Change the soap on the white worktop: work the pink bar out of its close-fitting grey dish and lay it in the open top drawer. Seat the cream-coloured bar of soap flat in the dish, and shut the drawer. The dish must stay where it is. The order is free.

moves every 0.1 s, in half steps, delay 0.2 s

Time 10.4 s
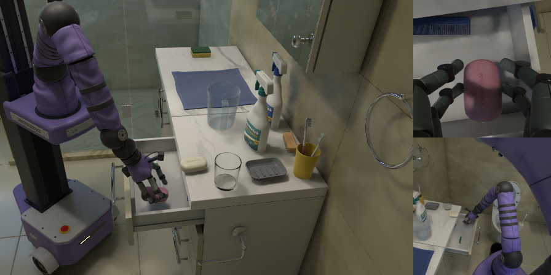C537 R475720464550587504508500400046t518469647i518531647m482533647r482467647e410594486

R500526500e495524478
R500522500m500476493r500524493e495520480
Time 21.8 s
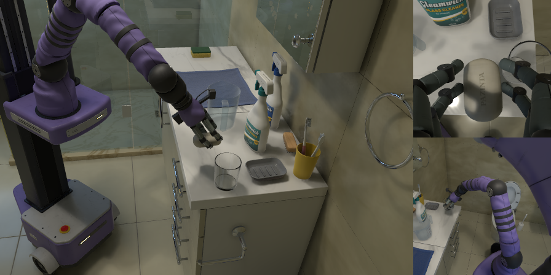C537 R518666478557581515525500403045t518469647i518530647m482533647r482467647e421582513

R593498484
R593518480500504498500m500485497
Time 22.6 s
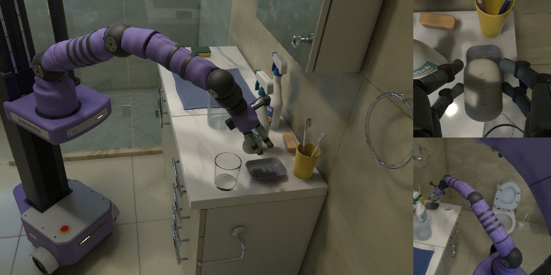C537 R557675474557581512520500402045t518469647i518530647m482533647r482467647e449619507

R522548503r500518496
R510538501m500482496
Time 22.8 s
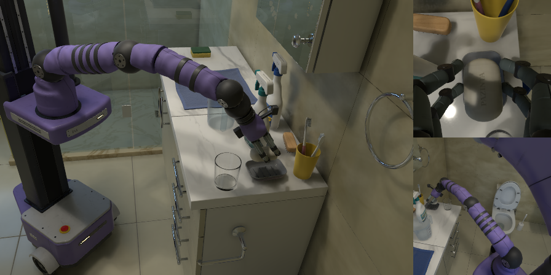C537 R561681474557581512520500402045t518469647i518530647m482533647r482467647e452629507

R504534500
R500524500m500481496r500519496
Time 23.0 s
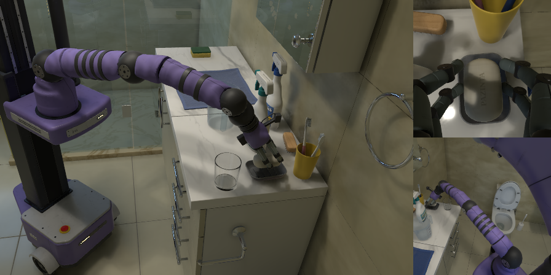C537 R563687474557581512520500402045t518469647i518530647m482533647r482467647e453633506

R498512500m500481495
R498504500r500519495
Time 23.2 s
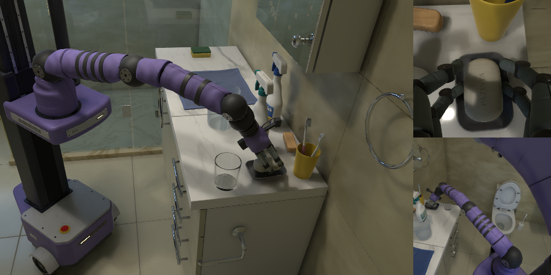C537 R563690474557581512520500402045t518469647i518530647m482533647r482467647e454634506

R500504500m500480495
R500504500r500520495
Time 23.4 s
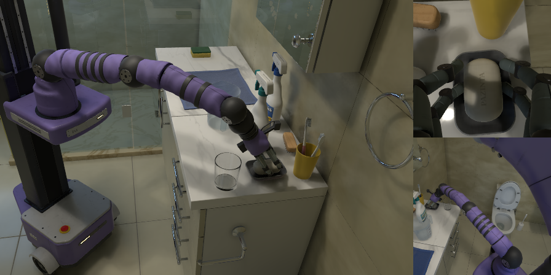C537 R563691475558581512520500402045t518469647i518530647m482533647r482467647e454633506

R498502500m500480495
Rm500479495
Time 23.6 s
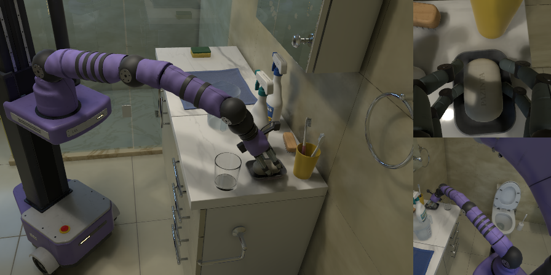C537 R563691474558581512520500402045t518469647i518530647m482533647r482467647e454634506

R500502500r500520495
hold
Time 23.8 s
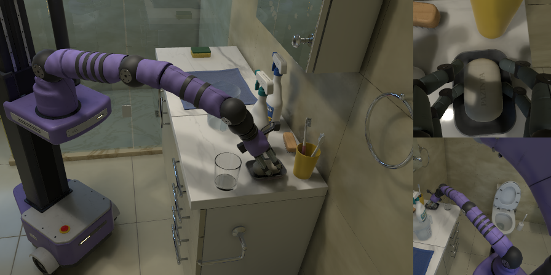C537 R563691474558581512520500402045t518469647i518530647m482533647r482467647e454633506

Rr500521495
Rt500497500i500503500m500481495r500518495
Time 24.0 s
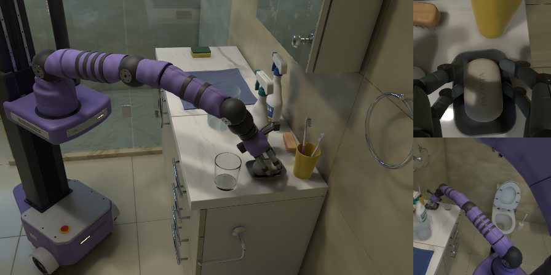C537 R563691474558581512520500402045t518469647i518530647m482533647r482468647e454634506

R500500500t500492500i500509500m500487496r500512496
Rt500487500i500514500m500494498r500505498
R500498500t500486500i500515500m500500499r500499499
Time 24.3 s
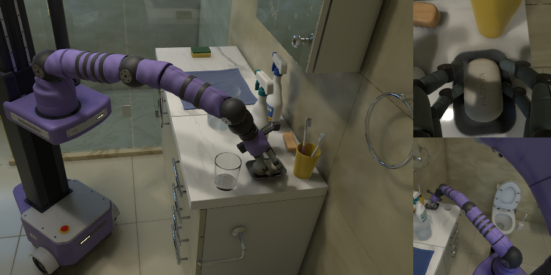C537 R563691474558581512520500402048t518467647i518532647m482533647r482467647e454634506

R500496500m500503500r500497500
R500496500m500505500r500495500
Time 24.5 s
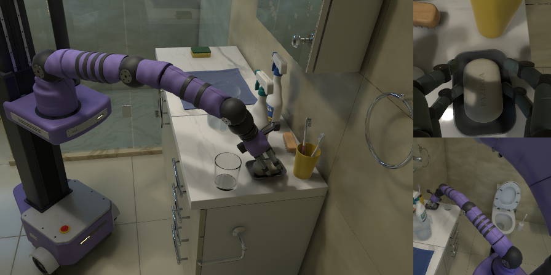C537 R563691474558581512520500402070t518457647i518543647m482533646r482466646e454634506

R500494500m500508501r500492501
R500492500m500511501r500490501
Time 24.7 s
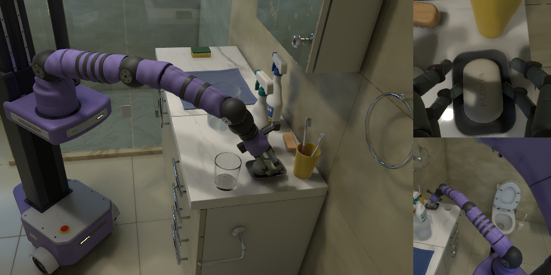C537 R563691474558581512520500402078t518453647i518547647m482533646r482466646e454634506

R498490500t500503500i500498500m500500501r500500501
R498488500t500509500i500492500m500500501r500500501
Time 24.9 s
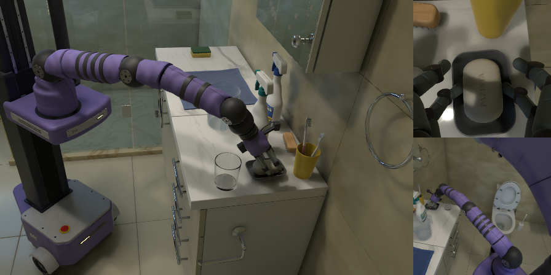C537 R563690474558581512520500402080t518452647i518548647m482535646r482464646e454634506

R500488500t500503500i500496500m500495500r500505500
R500482500t500514499i500479498m500480496r500521496
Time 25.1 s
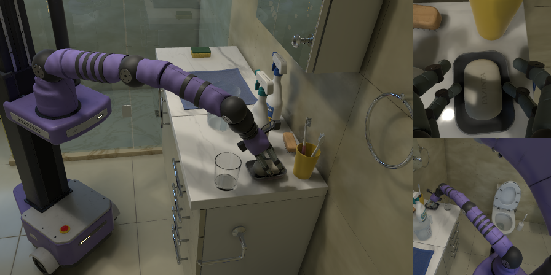C537 R563689474558581512520500402077t518454647i518547647m482538647r482462647e453633506

R500474500t500503500i500497500m500502500r500499500
R498464500t500503500i500496500m500502500r500498500
